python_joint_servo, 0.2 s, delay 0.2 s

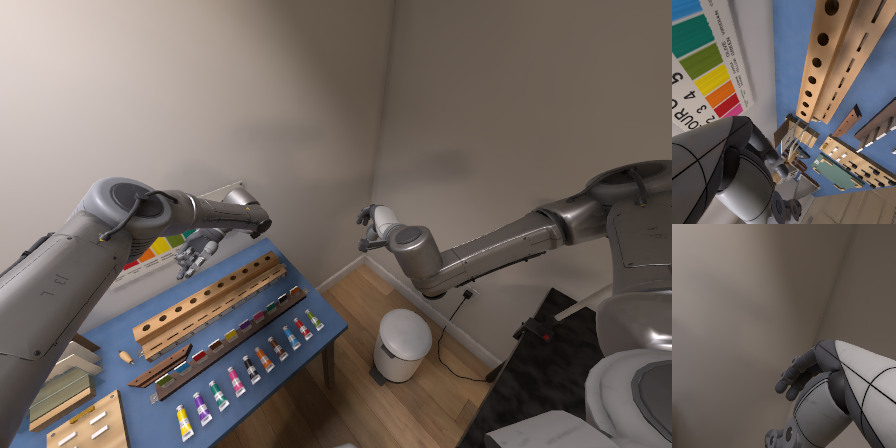R joints 65 69 -101 134 -10 -74 136, 595 -202 332, 47 24 -85, 87 -30 40, 42, tips 14 21 134, 26 79 135, 7 80 135, -11 44 71. L joints 86 18 -123 54 103 -110 53, 612 275 266, -88 44 -16, -46 -73 51, 16, tips 15 -28 134, 16 -73 135, 7 -47 80, -11 -43 71. Torso joints 857. Base. Head -13 42. Camera 139 -21 802, 72 -17 -67, -23 -97 0
right.servo_j([1.143, 1.211, -1.763, 2.335, -0.169, -1.298, 2.373])
right.gripper.move(0.042)
right.move_thumb(0.014, 0.021, 0.134)
right.move_index(0.026, 0.079, 0.135)
right.move_middle(0.007, 0.080, 0.135)
right.move_ring(-0.011, 0.044, 0.071)
left.servo_j([1.503, 0.322, -2.146, 0.940, 1.789, -1.923, 0.931])
left.gripper.move(0.016)
left.move_thumb(0.015, -0.028, 0.134)
left.move_index(0.016, -0.073, 0.135)
left.move_middle(0.007, -0.047, 0.080)
left.move_ring(-0.011, -0.043, 0.071)
torso.move(0.857)
base.move(0.000, 0.000, 0.000)
head.move(-0.229, 0.735)

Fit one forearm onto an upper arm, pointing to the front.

right.move_thumb(0.014, 0.022, 0.134)
right.move_index(0.027, 0.080, 0.135)
right.move_ring(-0.011, 0.043, 0.070)
left.servo_j([1.466, 0.387, -2.170, 0.916, 1.839, -1.893, 1.207])
left.gripper.move(0.017)
left.move_thumb(0.014, -0.027, 0.134)
left.move_index(0.016, -0.074, 0.136)
left.move_middle(0.007, -0.047, 0.081)
left.move_ring(-0.011, -0.043, 0.072)
head.move(-0.228, 0.734)
